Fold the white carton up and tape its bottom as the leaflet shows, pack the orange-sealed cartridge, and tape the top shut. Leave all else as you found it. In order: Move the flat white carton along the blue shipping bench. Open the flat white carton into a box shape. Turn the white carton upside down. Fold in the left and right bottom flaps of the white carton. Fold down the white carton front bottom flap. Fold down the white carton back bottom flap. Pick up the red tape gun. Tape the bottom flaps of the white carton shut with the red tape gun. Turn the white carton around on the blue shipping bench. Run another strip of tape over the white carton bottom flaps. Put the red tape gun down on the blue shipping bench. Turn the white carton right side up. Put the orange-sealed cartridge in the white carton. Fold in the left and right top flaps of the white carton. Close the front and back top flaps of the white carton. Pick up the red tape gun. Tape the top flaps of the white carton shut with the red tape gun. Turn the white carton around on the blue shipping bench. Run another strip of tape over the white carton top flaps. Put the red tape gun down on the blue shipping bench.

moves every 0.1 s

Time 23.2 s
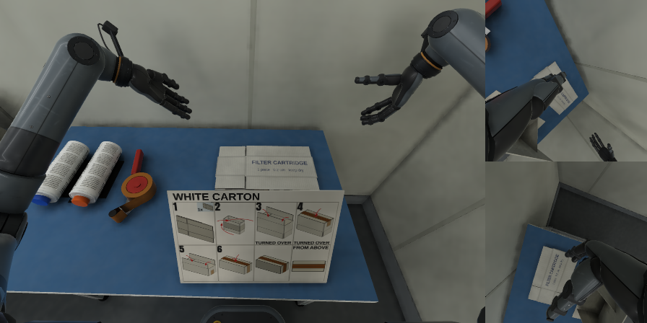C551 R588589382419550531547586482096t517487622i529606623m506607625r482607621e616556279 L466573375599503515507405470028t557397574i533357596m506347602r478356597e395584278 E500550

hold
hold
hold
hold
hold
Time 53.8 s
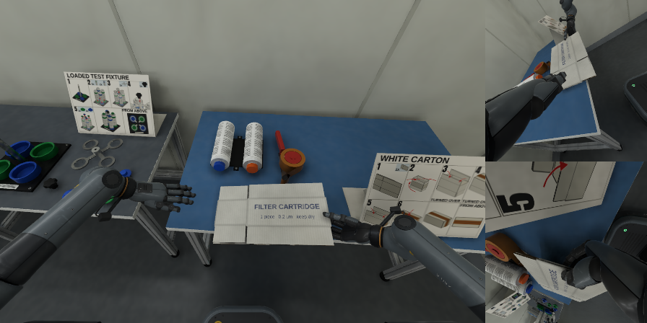C551 R571665327416492553493600505004t519552620i526570624m506574624r485577621e615594223 L435661331505600501404505473028t558397574i533357596m506347601r478356597e389598242 E500550

Rr497498500
Rr497498500
Rr497498500
R499501501499501499500r497498500 L502503501500501499500
R497507501495501493500r497498500 L509513504500506498500
R495511501492500488500t506527483i499480494r497498500 L515521507500510497500
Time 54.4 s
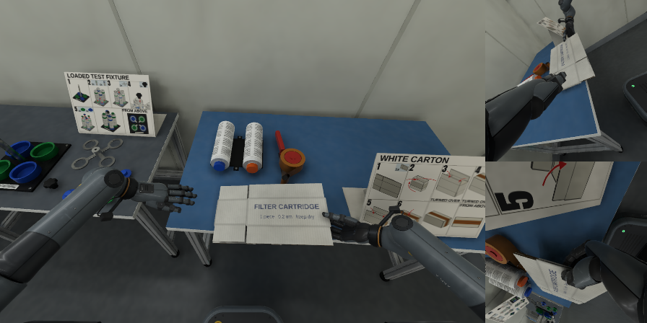C551 R570667328416497554498600501003t519552620i526570624m506574624r485577621e617592225 L437663332506600501403506477028t558397574i533357596m506347601r478356597e390599244 E500550

R495512502491500486500r497498500 L517525509500511496500
R495512501491500486500t506525484i499479494m500492498r497497499 L517525509501510496500
R495512500491500487500t505524485i499478493r497497499 L517523508501509497500
R495510500491500487500i499477493r497497500 L517522505501508497500
R496508500490500486500t505522485r497498500 L516519503500506498500
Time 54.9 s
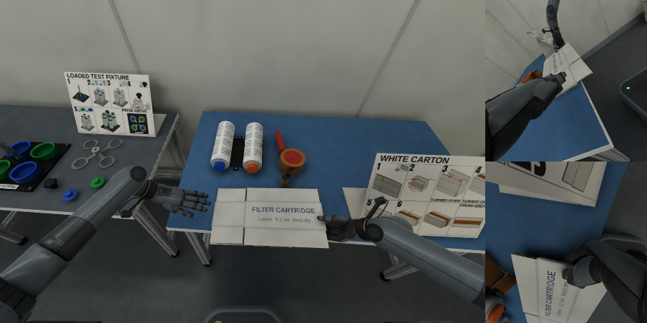C551 R568674329419528552524596485001t519555619i526572625m506573625r485576621e622585235 L446677336513599500401513495028t558397574i533357596m506347601r478356597e399606256 E500550

R498509499490500486500t505522486r497498500 L514516502500504499500
R499508499490500486500i498476492r497497500 L512514501
R501508499491501487500t504520487r497497500 L511513500
R502507498492501489500r497498500 L510514499
R503507498494500491500t503520487i498475492r498498500 L507514499
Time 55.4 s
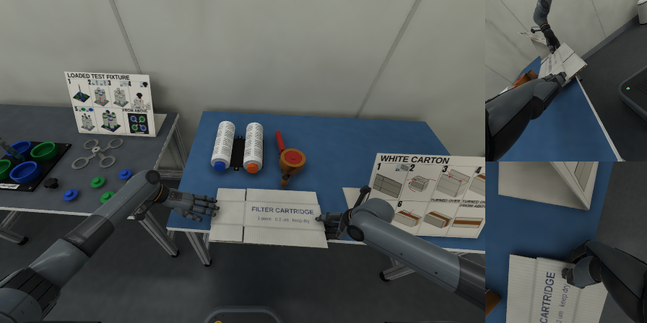C551 R567676330429554546546584471000t520555619i526573625m506572625r485574621e621588240 L453685336514599500401514499028t558397574i533357596m506347601r478356597e405609260 E500550

R503507497496500494500r498498500 L505515500
Ri498476492r498498500 L502514501
Ri498475491r498498499
Rt503521488i498475492r498497499 L500503500
Rt503520488r498497499 Lm500502503
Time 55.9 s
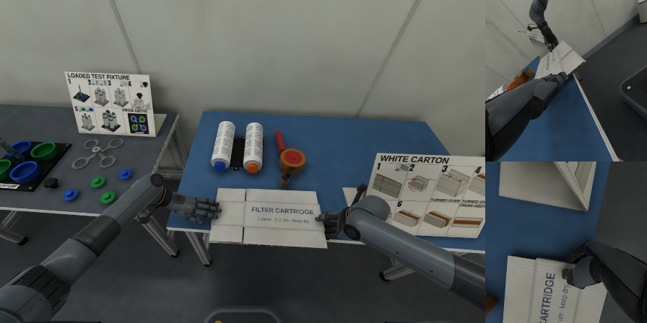C551 R567677330431557545548582470001t520555619i526572625m506571625r485575621e620589241 L454690336515599500401515499029t558397574i533357595m506345599r478356597e408610261 E500550

Rr497498500 Li500500501
Rt502514493i499483496m500496498r499499500 Lm500503504
Rt500503498i500496499m500499499 Li500501502
Rt500499500i500501500m500501500r500501500 Li500501501
Rt500499500i500501500m500503500 Li500502502m500504504
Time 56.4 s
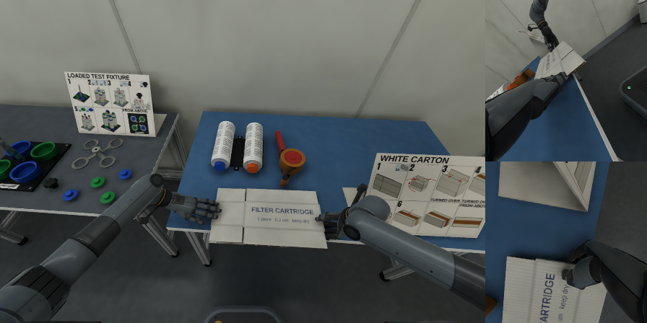C551 R567677330431557545549582470002t519553619i526573625m506571626r485576621e620589241 L454690336515599500401515499029t558397574i533357596m506345599r478356597e408610261 E500550

Rt500499500i500502500m500504499r500502500 Lm500504504
Rt500498500i500503500m500506499r500503500 Li500501501m500504505
Rt499487502i501507500m500511499r499508500 Lm500504505
Rt498473504i500504500m500512499r499509500
Rt498468503i500501500m500514499r499510500 Li500500499m500504505
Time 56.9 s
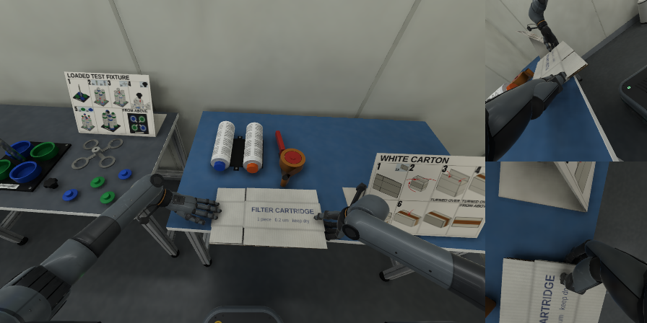C551 R567677330432558544550581469017t519541621i526578625m506571624r485579621e620589242 L454690336515599500401515499028t558397574i533358597m506346601r478356597e408610261 E500550

Rt498478502i500499500m500515500r499510500 Li500499499
Rt499493501m500515501r499510500
Ri500497500m500516501r499510499 Lm500505505
Ri500496499m500516501 Lm500506505
Ri500496499m500517501r499509499 Lm500505505
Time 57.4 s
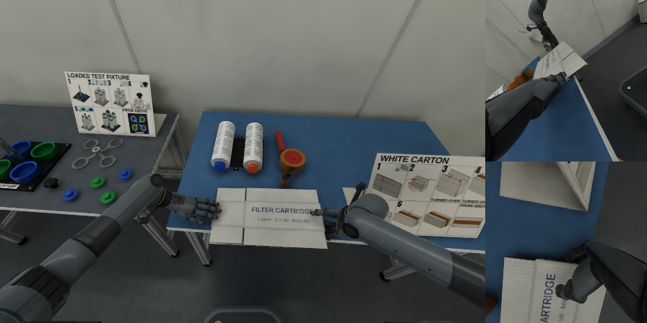C551 R566676330432558544550581469036t517522624i526576625m506574623r484582621e620589242 L454690336515599500401515499029t558397574i533357596m506347601r478356597e408610261 E500550

Ri500496500m500517501r499509500 Lm500504504
Ri500496500m500518501 Lm500504505
R509508495m500518502 Lm500504505
R520506494i500497500m500519502r499508500e506490497
R531504494i500498500m500519502 Lm500505505
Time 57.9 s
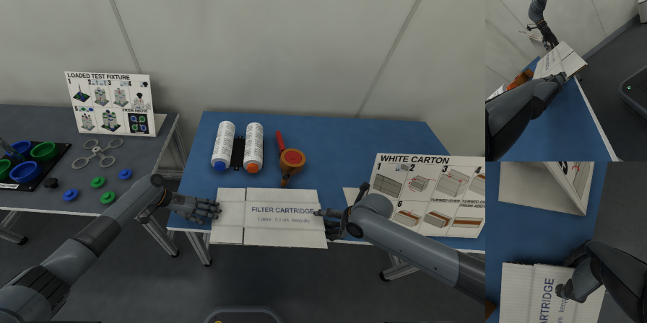C551 R571676329432559544550581468035t517523624i526571625m506578624r484587621e621587242 L455690336515599500401515499029t558397574i533357596m506347601r478356597e408610261 E500550

R535503495i500498500m500519501
R532499495499500499500i500499500 L499498501
R524489496496500495500r500501500 L496490501
R515481498496498492500i500501500m500511500r500496500 L493484501
R504475501500494493500m500494500r501492500 L490483501m500498499
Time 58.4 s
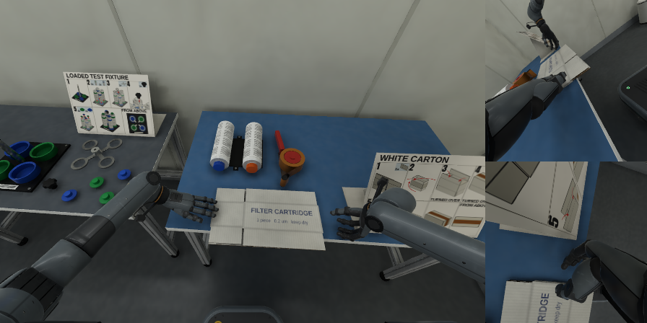C551 R582670327437566540557575466043t517523624i526570625m506595625r484589621e625577240 L452685336514599500401514499026t558397574i533357596m506351606r478356597e405609259 E500550

R497475502505490496500m500484500r501491500 L487487501m500496496
R491478503511485501500m500483499r501492500 L485493500
R489480503516481504500m500487499r501494500 L484497500
R489481503518480506500m500492499r500495500 L485499501
R488481504518480506500m500494500r500495500 L485499502
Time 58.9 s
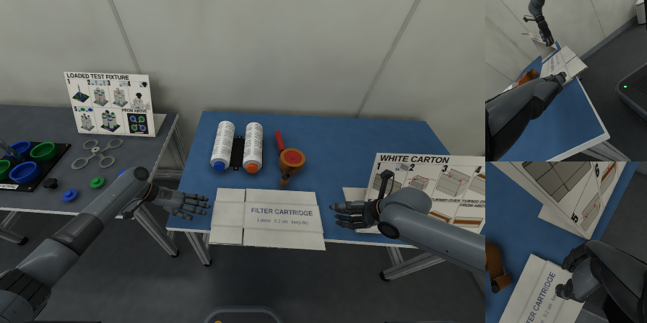C551 R577658329423554534558581505033t517523624i526571625m506574624r485578621e628568237 L443682337514599500401514499028t558397574i533357596m506347602r478356597e401607258 E500550

R488481505517480506500m500495500r500495500e503482500 L484499502
R489483504515483505500r500495500e503481502 L485500501
R494491502509491503500r500495500e501491502 L492500501
R499497501503497501500
R501500500
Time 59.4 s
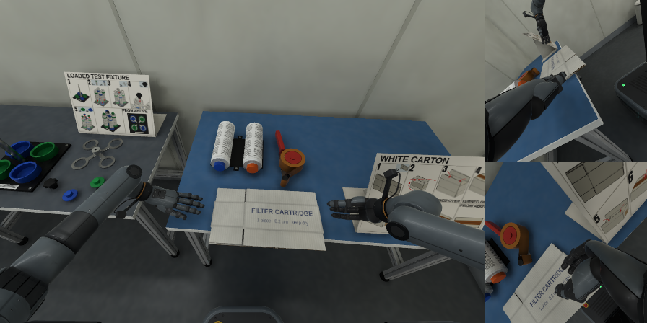C551 R573652330414544526550581531031t517523624i526571625m506570624r485571621e629561237 L439682337514599500401514499028t558397574i533357596m506347602r478356597e401605259 E500550

hold
hold
hold
R499501499
hold
hold
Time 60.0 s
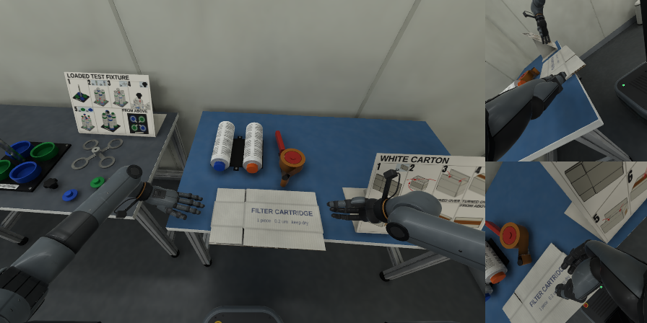C551 R573652329414544526550581531031t517523624i526571625m506570624r485571621e629562237 L439682337514599500401514499028t558397574i533357596m506347602r478356597e401606259 E500550

hold
Rt508504500i501507501m500502501
Rt532518496i502524500m500517504r499508501
Rt549538483i505549490m500549500r498523502
Rt544555467i506557478m500566487r495554491
Rt516561457i505544476m500561475r494563477
